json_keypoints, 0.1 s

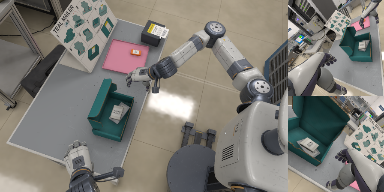R 549 -191 104, 1 0 -100, 100 4 1, 77, tips 15 1 124, 21 92 125, 4 93 125, -12 93 121, -28 95 107. L 613 213 225, 7 -8 -99, -66 74 -11, 86, tips 15 4 124, 21 -98 125, 4 -97 125, -12 -98 121, -28 -98 106. Base. Camera 435 288 994, 7 -44 -89, -95 -30 7
{"right": {"points": [548.1, -191.5, 224.0, 500.6, -193.1, 103.7, 597.3, -189.3, 104.4], "thumb": [15.0, 0.8, 124.5], "index": [21.2, 92.5, 124.9], "middle": [3.6, 92.6, 125.2], "ring": [-12.5, 93.1, 121.5], "little": [-27.6, 94.5, 107.2]}, "left": {"points": [603.7, 222.5, 344.3, 577.7, 252.4, 219.2, 647.6, 173.4, 230.9], "thumb": [15.1, 4.0, 124.4], "index": [21.3, -97.6, 125.1], "middle": [3.9, -96.9, 125.2], "ring": [-12.3, -97.7, 121.5], "little": [-28.1, -97.6, 105.9]}, "base": [0.0, 0.0, 0.000]}

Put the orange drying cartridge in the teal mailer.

{"right": {"points": [562.7, -247.4, 219.0, 515.1, -250.3, 98.8, 611.4, -245.8, 99.3], "thumb": [15.1, 1.0, 124.7], "middle": [3.6, 92.8, 125.2], "ring": [-12.4, 93.2, 121.5], "little": [-27.4, 94.3, 108.1]}, "left": {"points": [603.5, 222.5, 344.0, 577.6, 252.4, 219.0, 647.3, 173.7, 230.4], "thumb": [15.4, 3.5, 124.5], "index": [21.3, -97.5, 125.2], "middle": [3.9, -97.1, 125.2], "ring": [-12.3, -98.2, 121.4], "little": [-27.8, -97.1, 105.4]}}
